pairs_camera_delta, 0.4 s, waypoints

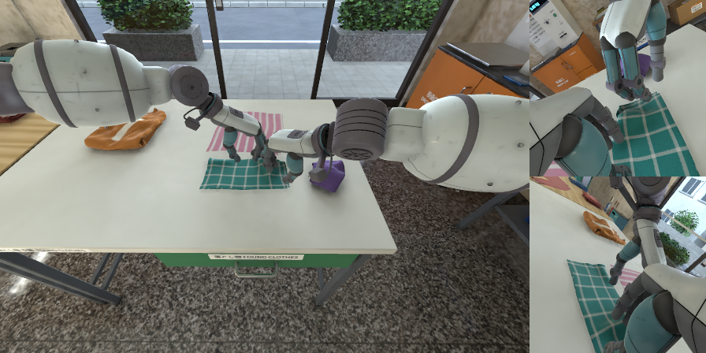R 39 -13 557, -10 56 83, -71 -62 33, 34, tips 21 31 153, 30 85 155, 6 86 155. L -58 -64 629, 0 66 75, -97 19 -16, 34, tips 21 -31 153, 30 -85 155, 6 -85 155. Base. Head 0 48. Camera 1271, 0 -67 -74

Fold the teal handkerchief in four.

R: position x=-27 y=+3 z=-9 rotation rx=-4.2 ry=-10.6 rz=-17.9 grip=+1 thumb thumb_x=+0 thumb_y=-1 thumb_z=+0 index index_x=+0 index_y=+0 index_z=+0 middle middle_x=+0 middle_y=+0 middle_z=+0 | L: position x=-1 y=-6 z=+0 rotation rx=-0.3 ry=+6.2 rz=+6.2 grip=+1 thumb thumb_x=+0 thumb_y=+0 thumb_z=+0 index index_x=+0 index_y=+0 index_z=-1 middle middle_x=+0 middle_y=+0 middle_z=+0 | base forward=+0 left=+0 turn_left=+0.0
